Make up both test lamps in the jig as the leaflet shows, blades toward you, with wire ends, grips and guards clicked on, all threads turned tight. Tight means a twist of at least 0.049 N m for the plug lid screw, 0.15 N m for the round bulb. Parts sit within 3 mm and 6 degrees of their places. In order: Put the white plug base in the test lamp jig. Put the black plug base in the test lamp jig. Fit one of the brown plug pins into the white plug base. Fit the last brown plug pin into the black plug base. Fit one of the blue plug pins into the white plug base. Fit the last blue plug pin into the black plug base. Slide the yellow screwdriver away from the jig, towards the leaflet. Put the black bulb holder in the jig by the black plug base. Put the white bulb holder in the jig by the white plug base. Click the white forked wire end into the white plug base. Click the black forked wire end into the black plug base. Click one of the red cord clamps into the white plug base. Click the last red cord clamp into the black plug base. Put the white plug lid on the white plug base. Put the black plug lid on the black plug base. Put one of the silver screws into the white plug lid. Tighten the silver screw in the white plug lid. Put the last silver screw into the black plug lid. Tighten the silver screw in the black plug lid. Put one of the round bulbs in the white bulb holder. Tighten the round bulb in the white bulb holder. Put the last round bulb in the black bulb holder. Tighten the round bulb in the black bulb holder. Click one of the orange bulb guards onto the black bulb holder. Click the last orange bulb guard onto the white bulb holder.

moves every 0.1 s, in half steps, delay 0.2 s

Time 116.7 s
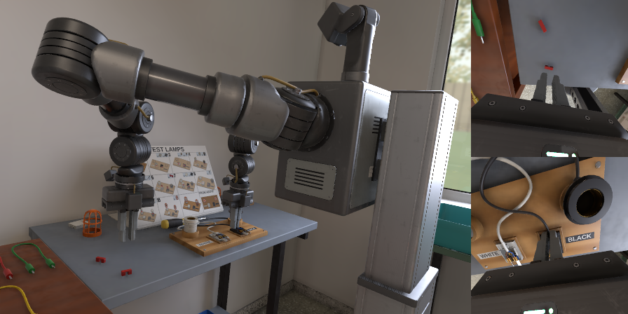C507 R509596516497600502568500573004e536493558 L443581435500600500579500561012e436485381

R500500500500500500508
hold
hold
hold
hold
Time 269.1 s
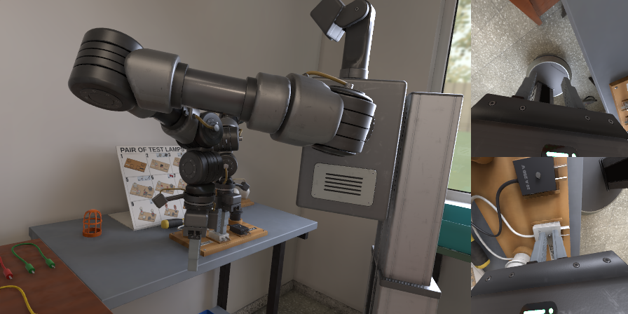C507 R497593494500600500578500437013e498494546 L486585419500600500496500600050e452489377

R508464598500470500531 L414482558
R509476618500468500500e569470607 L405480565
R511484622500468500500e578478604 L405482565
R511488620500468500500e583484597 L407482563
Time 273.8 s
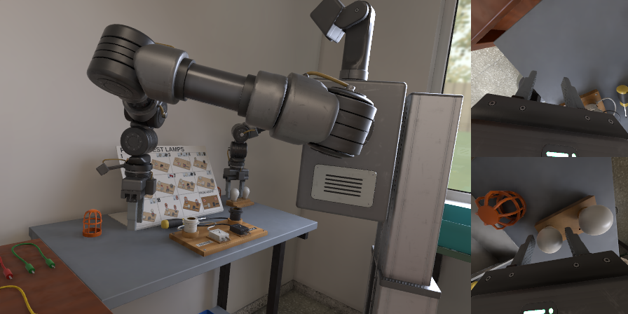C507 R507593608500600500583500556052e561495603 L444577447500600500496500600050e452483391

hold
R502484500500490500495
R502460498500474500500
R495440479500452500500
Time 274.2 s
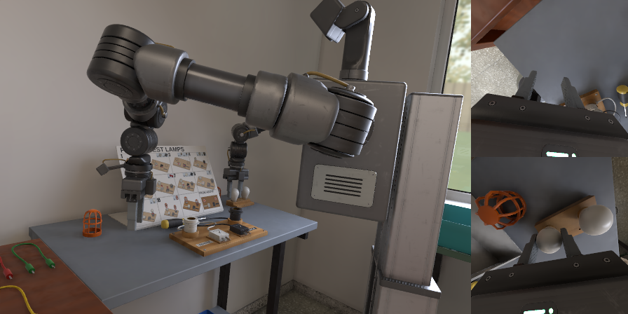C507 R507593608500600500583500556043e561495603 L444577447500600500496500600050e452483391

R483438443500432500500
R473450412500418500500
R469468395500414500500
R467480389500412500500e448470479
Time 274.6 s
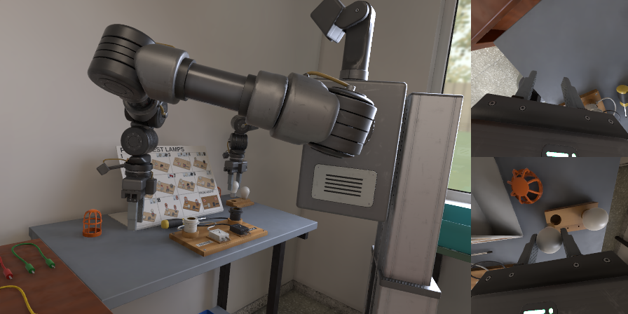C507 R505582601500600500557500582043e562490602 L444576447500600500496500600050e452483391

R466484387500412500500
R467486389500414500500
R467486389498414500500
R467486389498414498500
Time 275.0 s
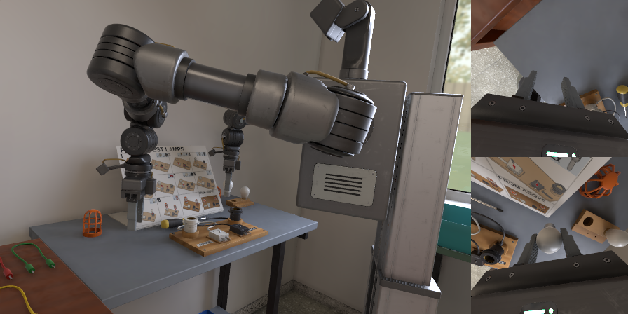C507 R498577579499600501499499600043e552484599 L444577447500600500496500600050e452483391

R467486389500414498500
R467486389500414500500
R468486387500412500500e423474440
R468486387498412500500e424474434
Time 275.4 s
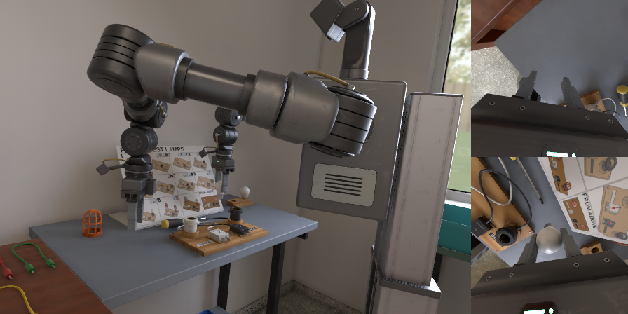C507 R492575557500600501442499582043e538481591 L444577447500600500496500600050e452483392

R467486389498414500500e426476428
R465484389498414500500
R465486389500414500500
R465484389500412500500
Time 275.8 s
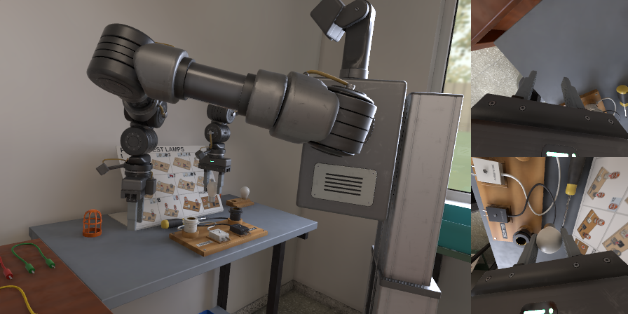C507 R485572534500600500406500533043e522476578 L444577447500600500496500600050e452483392

R467486389500412500500
R469488393500412502500
R472496404500414502500
R476504420500414500500e465490423
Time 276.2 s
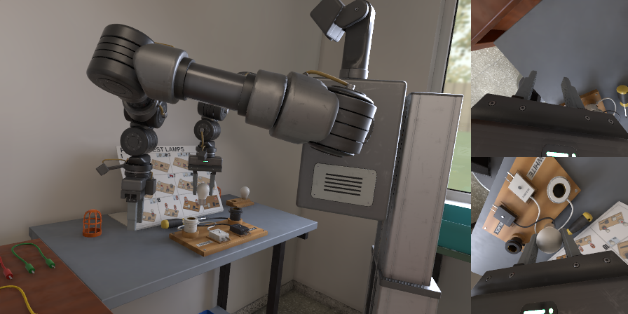C507 R478569512500600500404500473043e509473560 L444577447500600500496500600050e452483392

R483514441500414500500e475494440
R488518464500422500500e485498462
R496520483498438500500e492504483
R499516496500458500500
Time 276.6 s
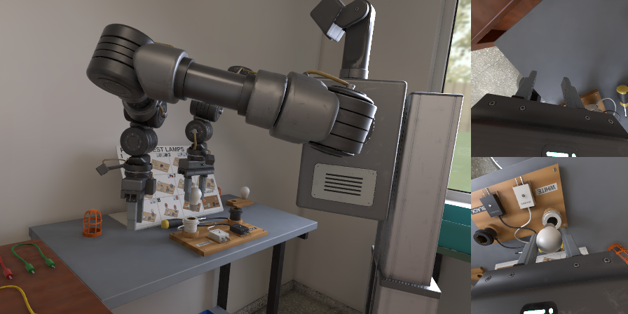C507 R474571497500600500436500424043e502471544 L444577447500600500496500600050e452483392

R500510500
R500504500500496500500
hold
hold
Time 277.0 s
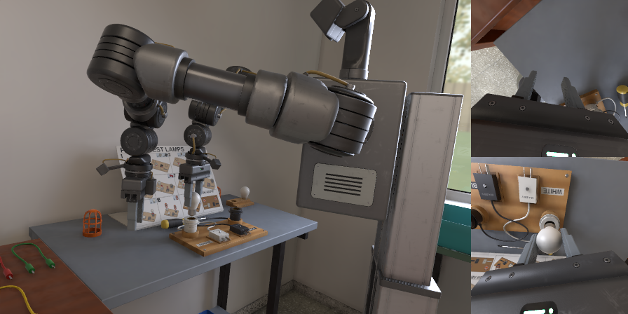C507 R473573496500600500456500410043e500472541 L444577447500600500496500600050e452483391

hold
hold
R502500500
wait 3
R500510502
R498518502
R498524502
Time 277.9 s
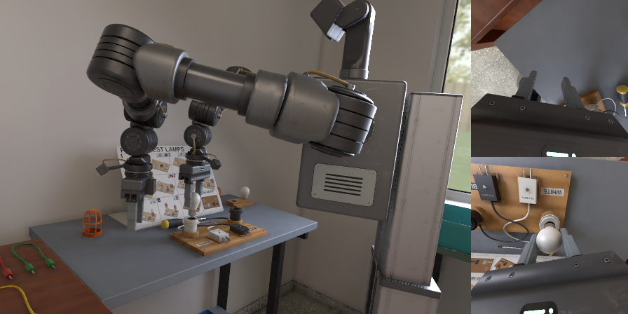C507 R474574496500600500456500410043e500472542 L444577447500600500496500600050e452483391

R500522500
R502520498
R500514500
R500508500
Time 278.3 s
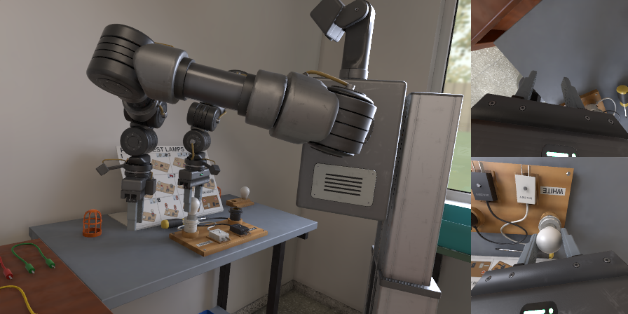C507 R473578496500600500456500410043e499475541 L444577447500600500496500600050e452483391

hold
hold
R500502500500544500500
R500502500500590500500
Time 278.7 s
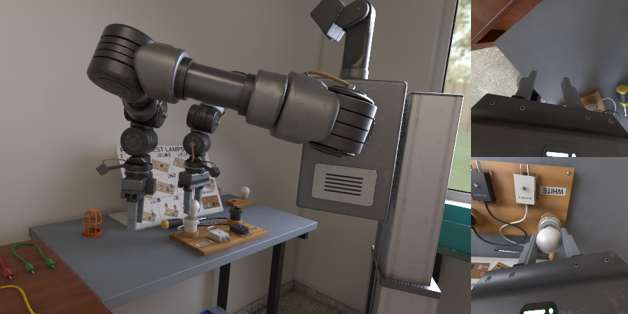C507 R473579496500600500456500410043e499476541 L444576447500600500496500600050e452483391

R500502500498618500500
R500502500498620502500
R500502500500622502500
R500502500500618502500
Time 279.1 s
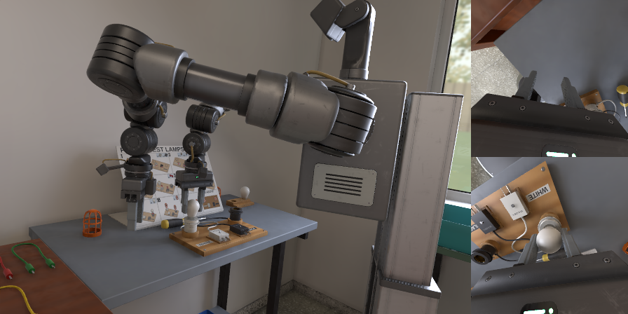C507 R473580496500600500413500451043e498479543 L444577447500600500496500600050e452483391

R498502500500618500500
R498502500500620500500e499516506
R498502500500622502500
R500502502500618502500e501502504
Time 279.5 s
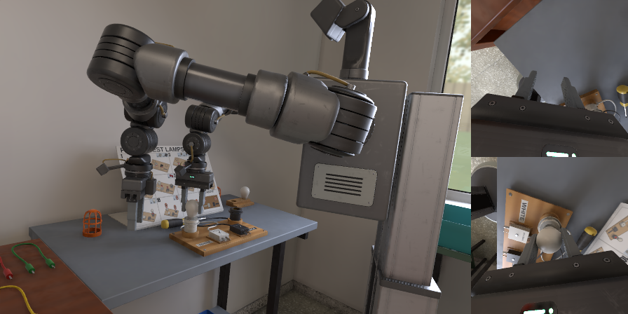C507 R474580496501600500409501540043e498485545 L444576447500600500496500600050e452483391

R500502502500618502500
R500502502500618500500e500508502
R500502502502620500500e499496496
R500502502502620500500
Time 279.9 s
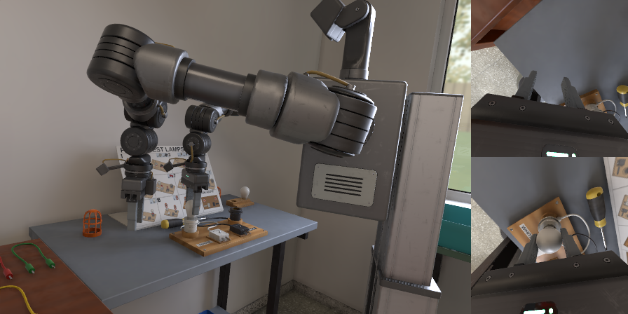C507 R474580496500600499458501591043e498486546 L444577447500600500496500600050e452483391

R500502502502618500500e499500496
R500502502500618500500e499492492
R500502502500620498500
R500502502500618498500e498506498
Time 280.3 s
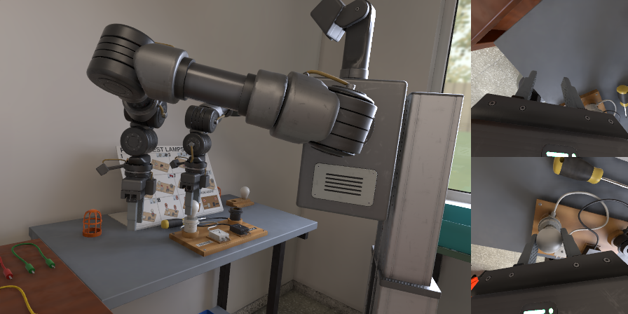C507 R473580496499600499547501588043e498486546 L444577447500600500496500600050e452483391

R502502502500618498500e499500496
R502502502500618498500
R502502500500620498500e499504496
R502502500500620498500e499496494
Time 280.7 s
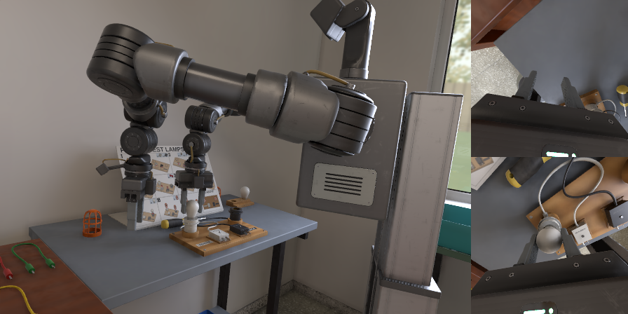C507 R473580496499600499594501535043e498486546 L444577447500600500496500600050e452483391

R502502500500620498500
R502502500500620500500e500496500
R502502500500620500500e500494500
R502502500498618500500
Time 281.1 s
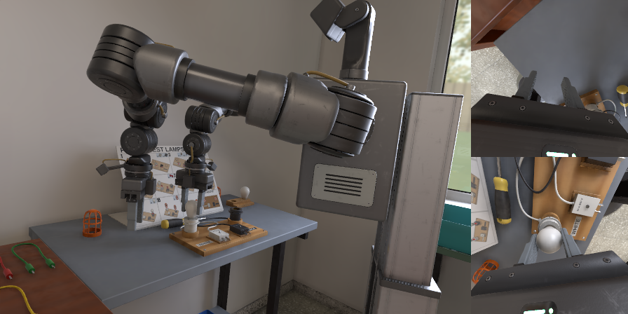C507 R473580496499600500589501454043e498486546 L444577447500600500496500600050e452483391

R502502500498618498500
R500502500498610498500e499520506
R500502500500572500500
R500502500500532500500
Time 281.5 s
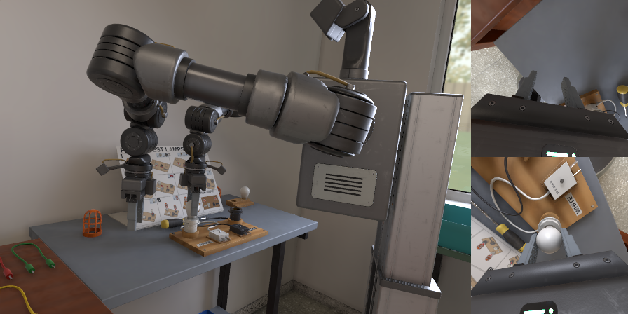C507 R473580496500600500527500404043e498487546 L444577447500600500496500600050e452483391

hold
hold
hold
R500502500500498500514
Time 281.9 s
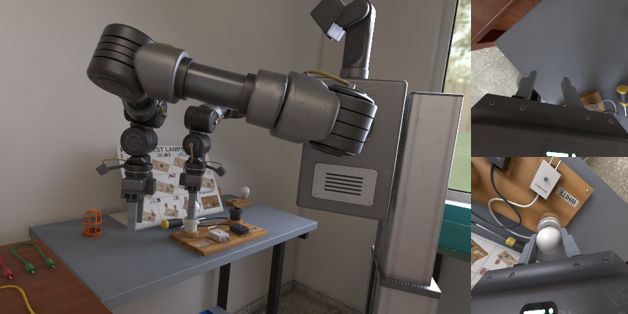C507 R473580496500600500504500400043e498489547 L444577447500600500496500600050e452483392

hold
hold
hold
hold
hold
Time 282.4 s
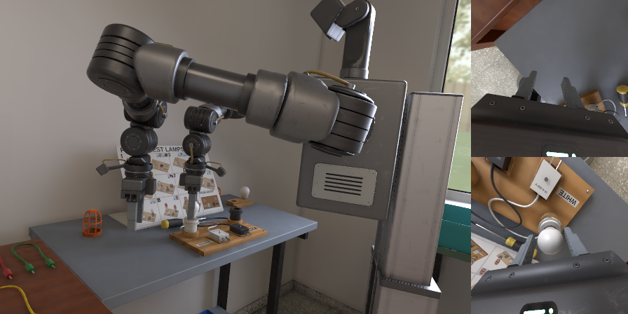C507 R473581496500600500505500400057e498489547 L444577447500600500496500600050e452483392

R500498498500474500500
R500498500500426500500
R500498500500388500500
R500500500500374500500e501474492
R500500500500374500500
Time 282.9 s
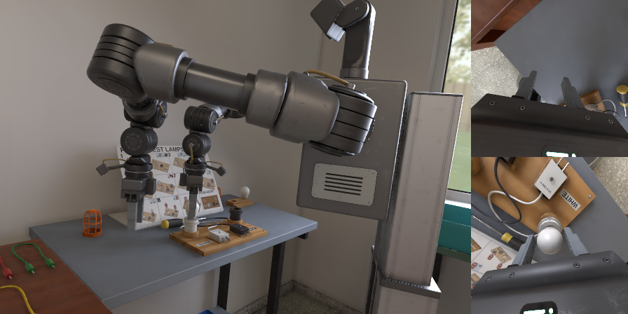C507 R473580496500600500526500403057e498488546 L444577447500600500496500600050e452483392

R502500500500374500500
R502498500500372500500e501474490
R500500500500372500500
R500500500500374502500
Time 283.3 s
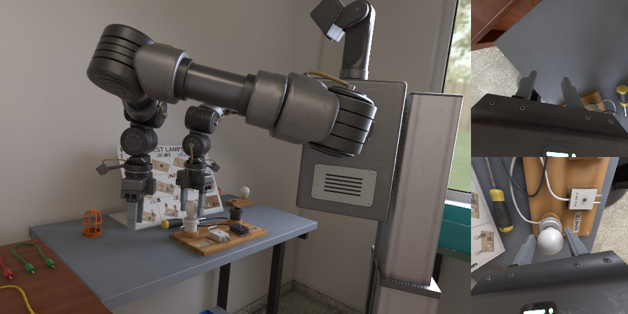C507 R473580496500600500591500458057e498484545 L444576447500600500496500600050e452483391

R500500500500374502500e501474488
R500498500500372500500
R500498500500374500500
R500500500500374500500e500476482
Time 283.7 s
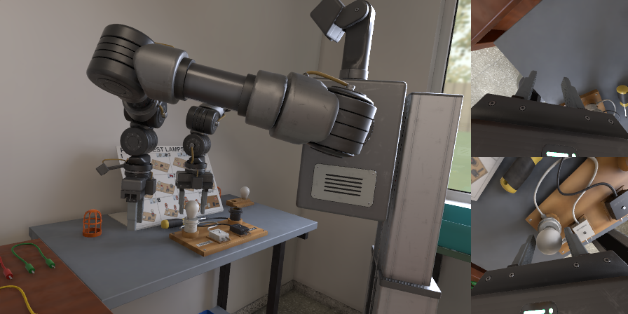C507 R473581496500600500585500553057e499477541 L444576447500600500496500600050e452483391

R500500500500374500500
R500500500500372500500
R502500500500372500500
R500498500500372502500e503490494
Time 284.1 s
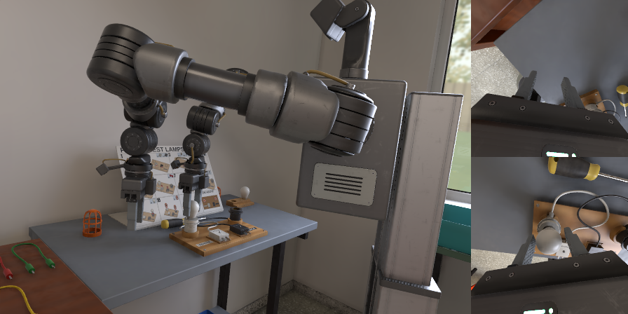C507 R473580496500600500524500597057e499473539 L444576447500600500496500600050e452483392

R500498500500372502500
R500500500500374500500e500500500
R500500500500374500500
R500500500500372500500e499506506
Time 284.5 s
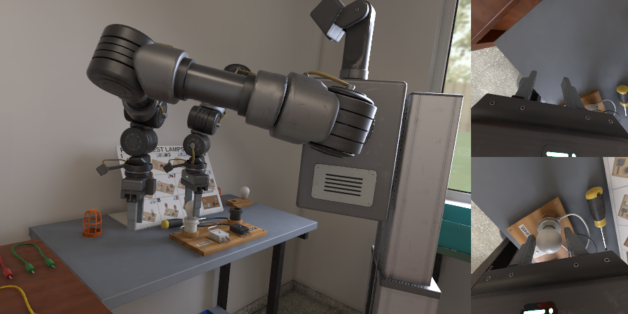C507 R473580496500600500440500580057e499471537 L444577447500600500496500600050e452483391

R502500502500372500500
R500500500500374500500e500504504
R500500500500376500500e500502500
R500500500500374500500
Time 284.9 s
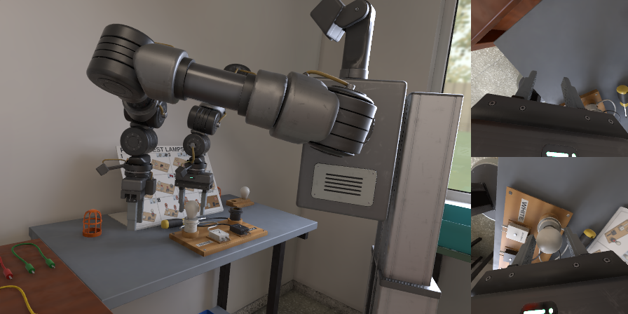C507 R473580496500600500400500504057e499471537 L444577447500600500496500600050e452483391

R502500500500374500500
R500498500500398500500
R500500498500446500500
R500500500500484500500
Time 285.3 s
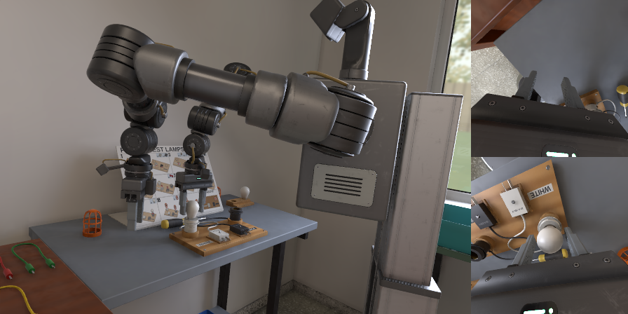C507 R473580496500600500432500426057e499470536 L444577447500600500496500600050e452483391

hold
hold
R502500500500502500482
hold
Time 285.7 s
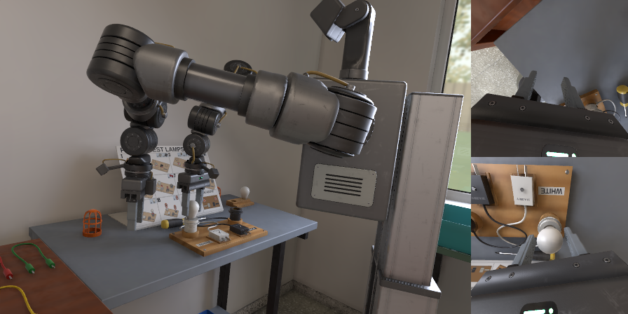C507 R473581496500600500452500412057e499469535 L444577447500600500496500600050e452483391

hold
hold
hold
hold
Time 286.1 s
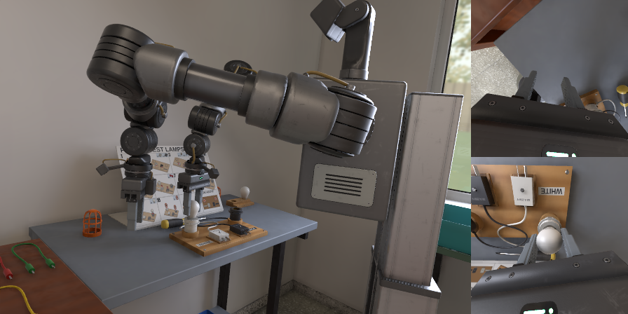C507 R474581496500600500452500412044e499469535 L444577447500600500496500600050e452483391

R500500500500508500495
R500500500500548500500
R500500500500592500500
R500500500500618500500
R500500500500624500500
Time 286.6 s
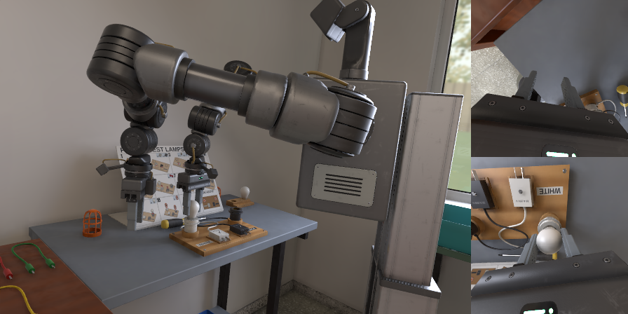C507 R473581496500600500441500419044e499469535 L444577447500600500496500600050e452483391

R500500500500626500500e498520516
R500500500500626500500
R500500500500626502500
R500500500500626502500
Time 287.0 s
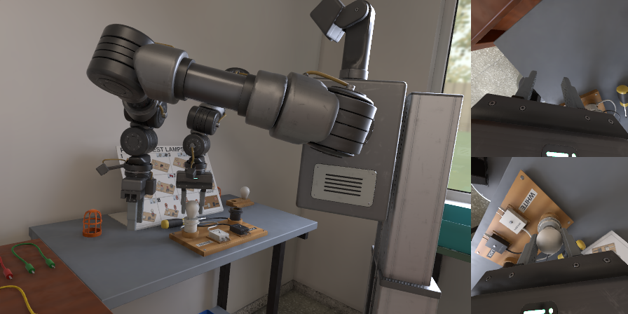C507 R473581496500600500401500490044e499474539 L444576447500600500496500600050e452483391

R500500500500626500500
R498500500500626500500e499520510
R498502500500628500500
R500502502502626502500
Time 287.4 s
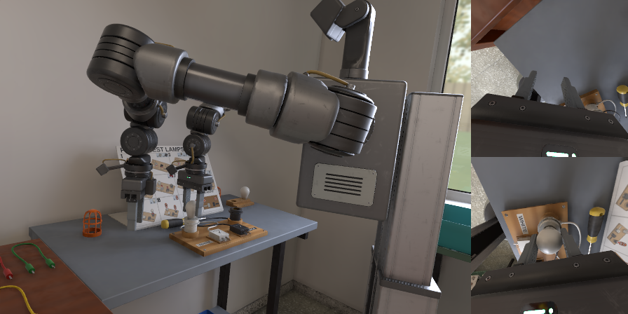C507 R474581496500600500428500569044e498479542 L444577447500600500496500600050e452483391

R500500502502624500500
R500500502500626500500e499520506
R500500502500626500500
R502502502502626500500e499516506
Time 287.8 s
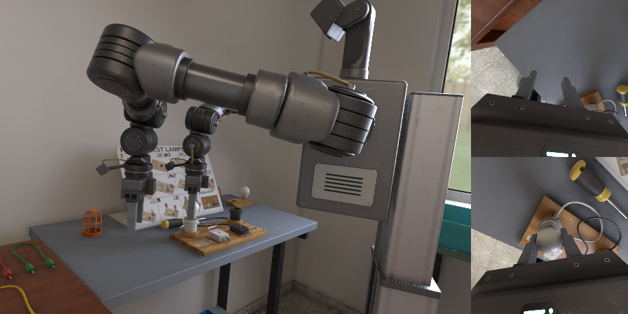C507 R473581496500600500507500600044e498484545 L444577447500600500496500600050e452483391

R502502500500626500500e499502496
R502502500500626498500
R502500500500626498500e499502496
R502500500500624498500e499494494
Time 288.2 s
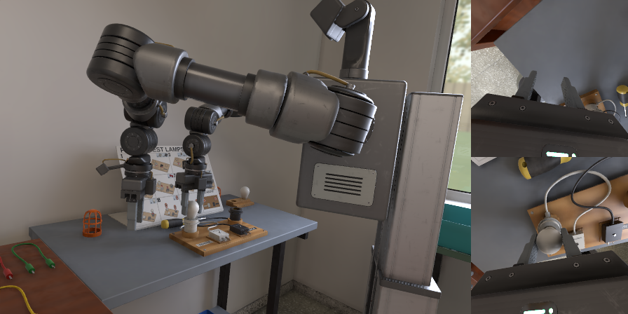C507 R473581496499600500581501559044e498487546 L444576447500600500496500600050e452483391

R502500500500624498500
R502500500500624500500e500500500
R500502500500628500500e500502502
R500500500498626500500
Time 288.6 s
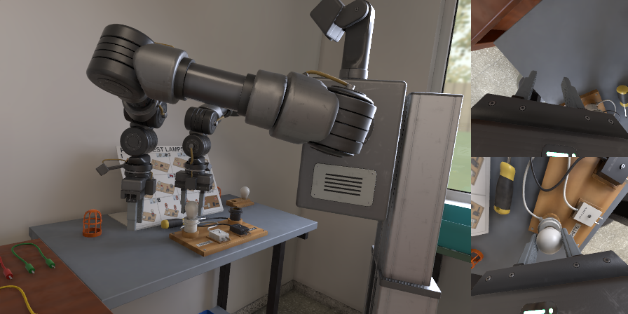C507 R473581496500600500597500476044e498487546 L444577447500600500496500600050e452483391

R500502500498626500500e500504500
R500502500498618500500e500494498
R500500500500578500500
R500500500500532500500
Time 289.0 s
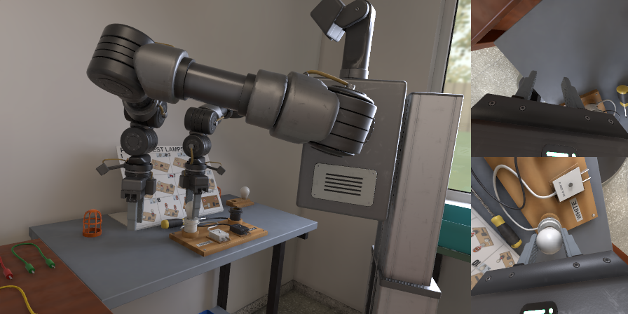C507 R473581496500600500544500410044e498488546 L444577447500600500496500600050e452483391

hold
hold
R500500500500500500513
hold
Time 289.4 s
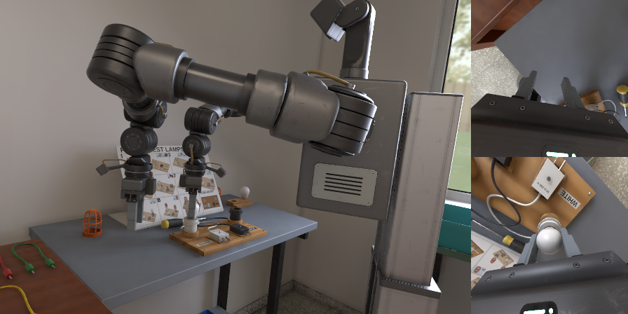C507 R473581496500600500511500401044e498487546 L444577447500600500496500600050e452483392

hold
hold
R502500500500492500500
R502500500500456500500
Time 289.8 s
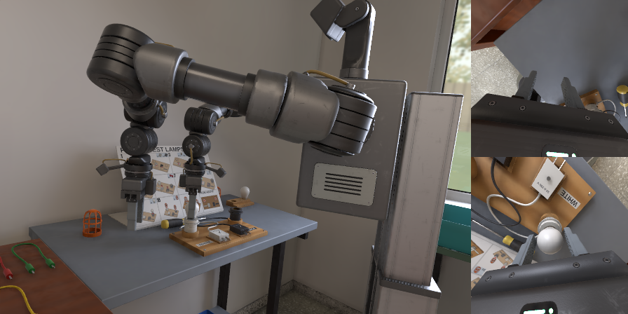C507 R473581496500600500511500401057e498487546 L444577447500600500496500600050e452483392

R500500500500414500500
R498500500500390500500e501480494
R500500500500386500500
R500498500500386500500e501472490
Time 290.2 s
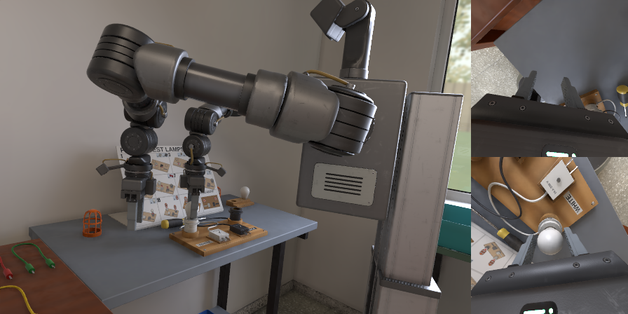C507 R473582496500600500538500408057e498486545 L444577447500600500496500600050e452483392

R500498500500384500500
R500498500500384500500
R500500500500394500500e501478490
R500500500500430502500
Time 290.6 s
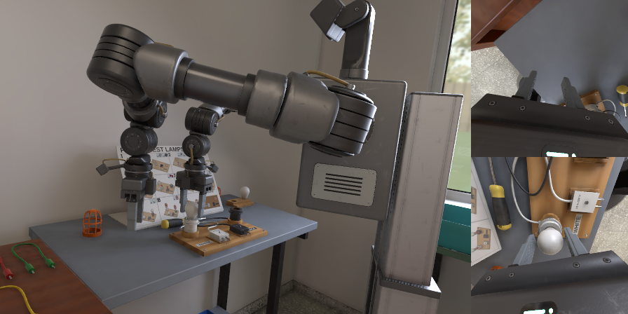C507 R473581496500600500593500463057e498481543 L444576447500600500496500600050e452483391

R500500500500470500500
R502500500500494500500
hold
hold
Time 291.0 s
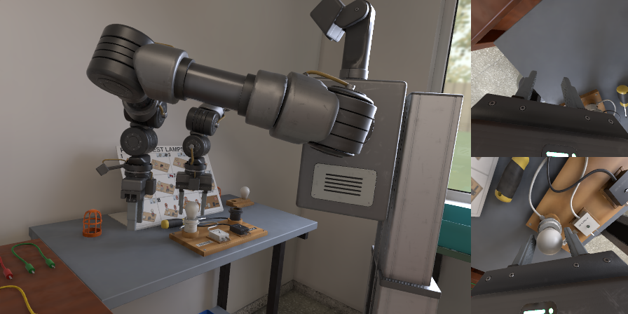C507 R473581496500600500599500514057e498479542 L444577447500600500496500600050e452483391

R500500500500502500482
hold
R500500498500500500500
hold
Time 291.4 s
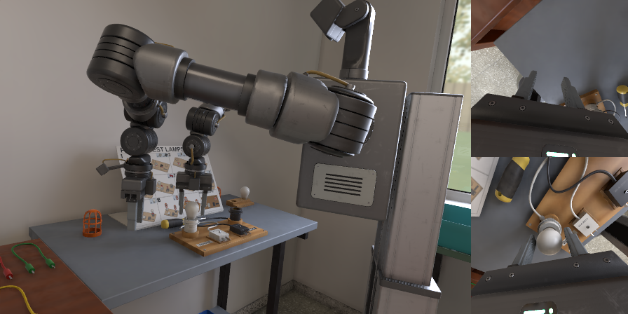C507 R473582496500600500599500513057e498479542 L444577447500600500496500600050e452483391

hold
R500498500
R500498500500510500500
R500500500500526500500
